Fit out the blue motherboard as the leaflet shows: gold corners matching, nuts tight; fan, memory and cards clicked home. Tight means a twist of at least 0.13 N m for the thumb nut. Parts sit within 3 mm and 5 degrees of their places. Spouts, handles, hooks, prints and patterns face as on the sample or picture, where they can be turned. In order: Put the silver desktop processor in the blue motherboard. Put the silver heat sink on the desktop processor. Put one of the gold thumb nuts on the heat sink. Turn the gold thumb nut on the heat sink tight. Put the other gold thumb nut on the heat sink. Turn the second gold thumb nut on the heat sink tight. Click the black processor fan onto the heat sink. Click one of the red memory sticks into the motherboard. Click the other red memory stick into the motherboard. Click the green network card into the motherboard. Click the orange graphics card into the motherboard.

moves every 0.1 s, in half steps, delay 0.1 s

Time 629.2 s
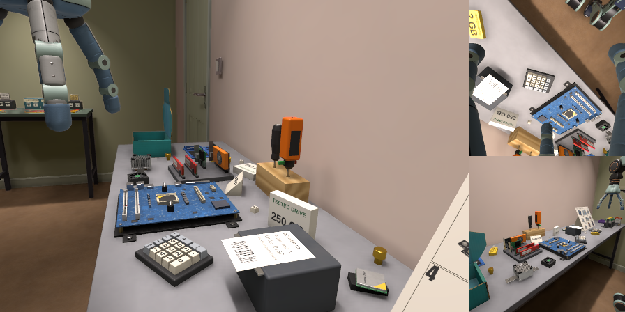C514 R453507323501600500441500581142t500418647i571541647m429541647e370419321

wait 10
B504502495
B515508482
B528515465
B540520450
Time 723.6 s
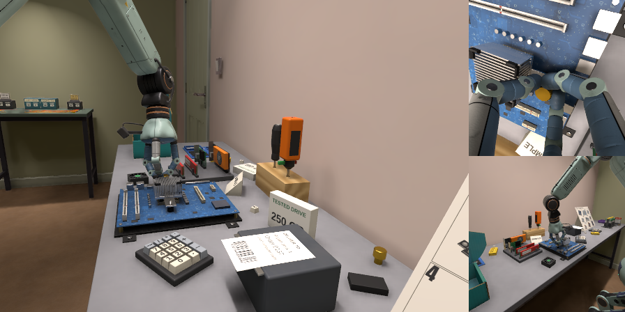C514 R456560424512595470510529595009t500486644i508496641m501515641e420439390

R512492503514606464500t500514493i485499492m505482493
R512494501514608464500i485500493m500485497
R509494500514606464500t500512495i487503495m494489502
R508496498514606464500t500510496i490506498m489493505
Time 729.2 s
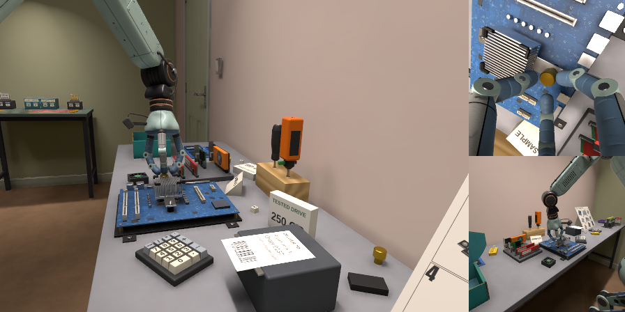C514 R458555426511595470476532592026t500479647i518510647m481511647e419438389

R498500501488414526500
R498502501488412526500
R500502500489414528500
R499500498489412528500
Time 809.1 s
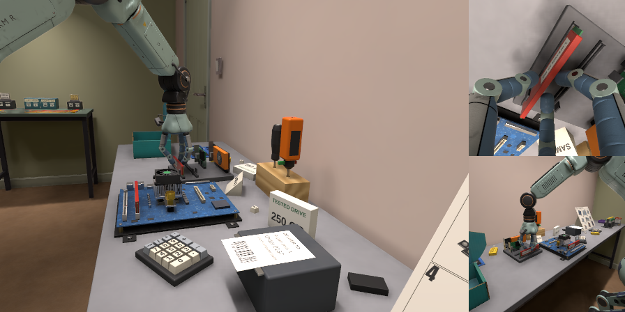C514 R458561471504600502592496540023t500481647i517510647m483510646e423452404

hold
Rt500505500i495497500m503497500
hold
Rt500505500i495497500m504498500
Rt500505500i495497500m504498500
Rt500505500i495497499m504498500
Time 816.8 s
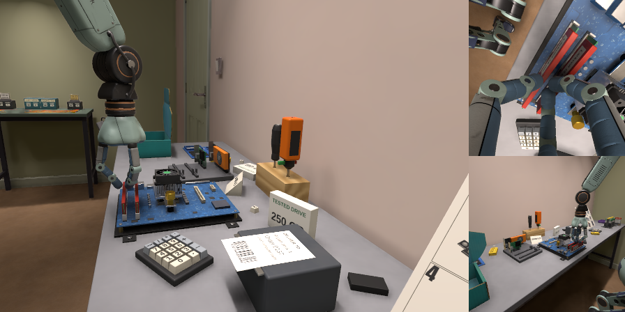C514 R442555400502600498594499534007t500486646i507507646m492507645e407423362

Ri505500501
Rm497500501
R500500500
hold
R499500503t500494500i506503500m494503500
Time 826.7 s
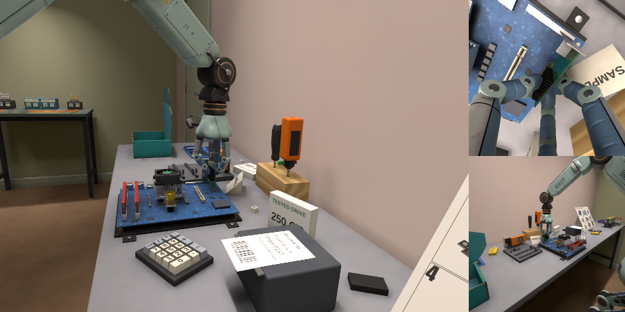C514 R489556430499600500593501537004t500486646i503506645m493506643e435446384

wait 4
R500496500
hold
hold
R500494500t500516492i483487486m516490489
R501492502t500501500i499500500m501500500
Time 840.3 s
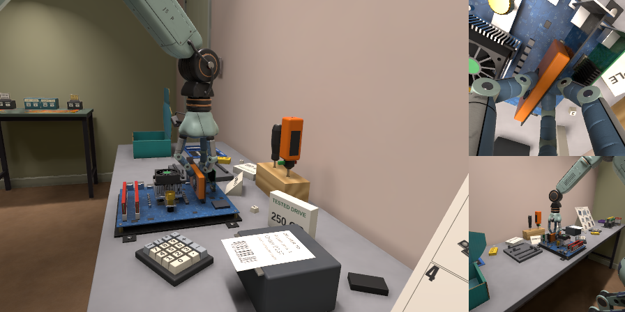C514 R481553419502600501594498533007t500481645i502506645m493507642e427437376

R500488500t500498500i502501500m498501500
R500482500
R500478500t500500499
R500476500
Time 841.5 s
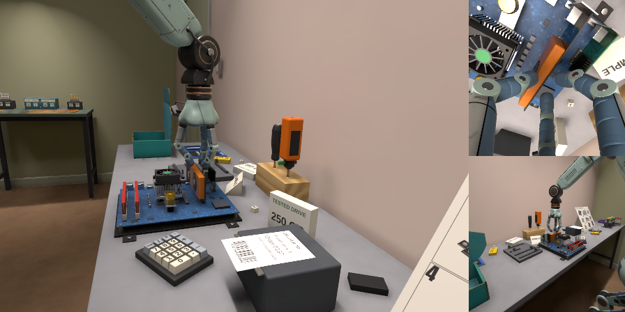C514 R481547419502600501594498533023t500480646i517510646m484509646e425434374

R492464497
R476448492m493504500
R462438485
R451440482
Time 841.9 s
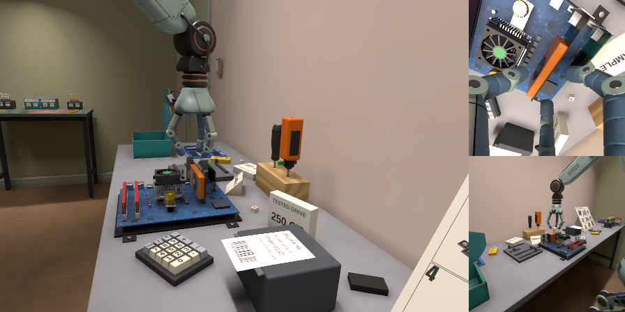C514 R477538418502600501594498533048t500467646i528516646m473516647e421431371

R449450483
R460468486
R473482491
R487492495
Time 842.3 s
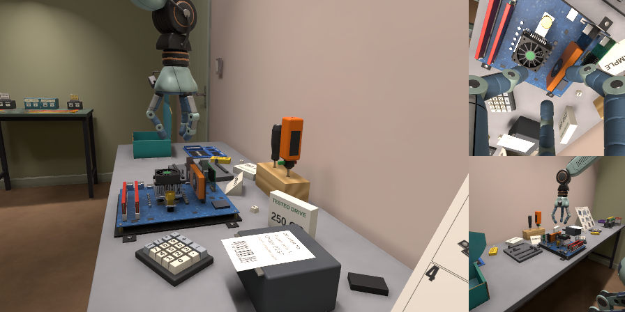C514 R468529414502600501594498533049t500467646i528516646m472516646e410425364

hold
hold
hold
hold
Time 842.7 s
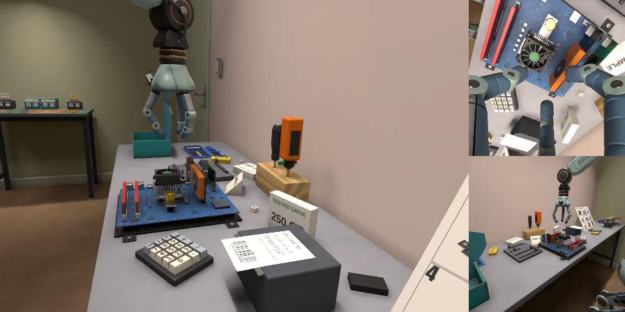C514 R467528414502600501594498533049t500467646i528516646m472516646e409424363

hold
hold
hold
hold
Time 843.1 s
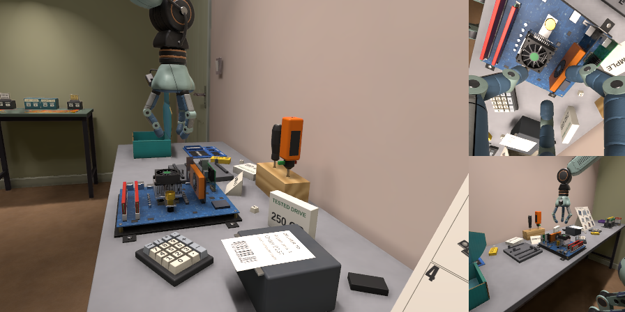C514 R467528414502600501594498533049t500467646i528516646m472516646e409424363

hold
hold
hold
hold
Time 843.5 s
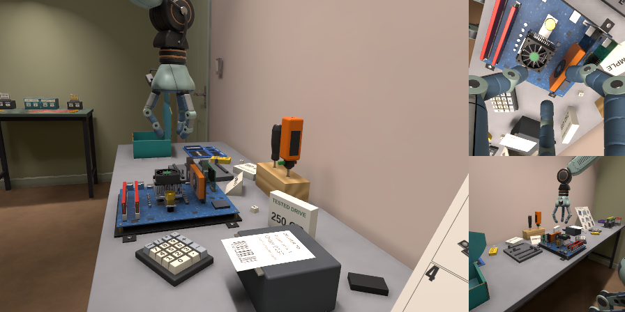C514 R467528414502600501594498533049t500467646i528516646m472516646e409424363

done
